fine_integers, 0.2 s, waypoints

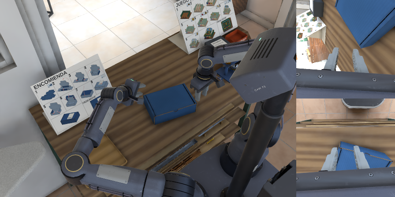R 358 -185 169, 0 1 -100, -10 99 1, 35. L 558 -4 156, 26 -77 -58, -17 55 -82, 30. Base. Camera -222 480 1150, 55 -36 -76, -59 -81 -3
35793,-18494,16904,-1629,31369,87,3473,55823,-395,15598,-4043,26264,-13539,3019,0,0,0

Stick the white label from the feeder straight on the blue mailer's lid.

35162,-19083,17158,40,31424,96,3473,57360,-1583,15597,-5758,26769,-16169,3219,5,5,0
